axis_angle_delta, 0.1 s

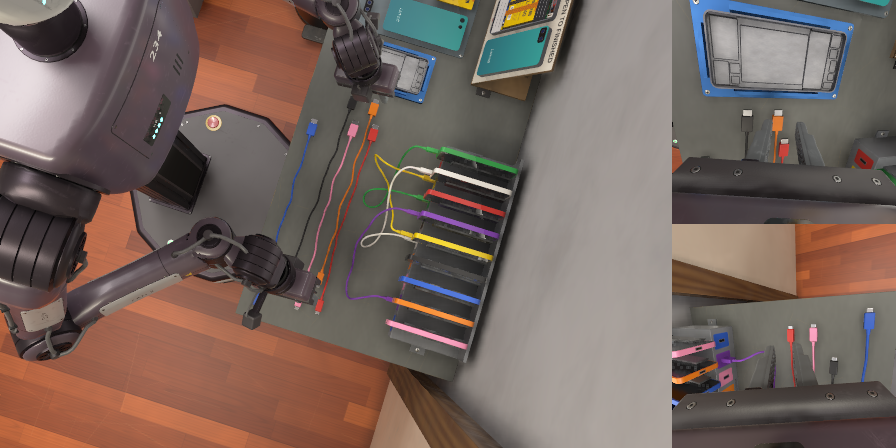R 371 -200 96, 40 -18 -90, -92 -6 -40, 21. L 375 224 59, 22 0 -97, 97 1 22, 28. Base. Camera 429 -171 1334, -4 10 -99, 95 31 0

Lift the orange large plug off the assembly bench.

right position: -0.1 -0.2 -2.5; rotation: 0.02 0.91 -0.42 8.3
left position: 0.0 0.0 0.0
base: 0.0 0.0 0.0
